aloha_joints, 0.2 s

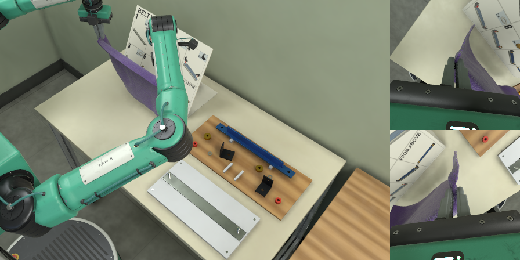R joints 108 27 -93 77 -76 98 -96, 672 -145 254, 1 1 -100, -56 -83 -1, 8. L joints 105 34 -88 79 -80 103 -99, 671 217 253, 0 1 -100, 58 -81 -1, 4. Torso joints 588. Base. Camera 63 -837 1131, 45 42 -79, 67 -74 -1
[1.834, 0.600, -1.534, 1.373, -1.395, 1.797, -1.723, 0.04, 1.890, 0.476, -1.621, 1.344, -1.320, 1.714, -1.667, 0.07, 0.588, 0.000, 0.000, 0.000]

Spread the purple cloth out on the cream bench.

[1.835, 0.601, -1.535, 1.378, -1.402, 1.796, -1.730, 0.00, 1.890, 0.476, -1.622, 1.345, -1.321, 1.715, -1.666, 0.05, 0.588, 0.000, 0.000, 0.000]
